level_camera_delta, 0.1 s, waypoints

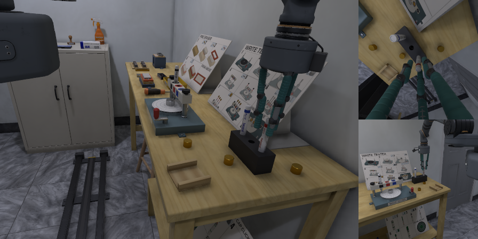R 226 223 473, -1 100 0, 92 1 40, 31. Base. Camera 348, 2 42 91, 100 -6 0

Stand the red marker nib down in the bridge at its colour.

R500506499501501500500 B500500500
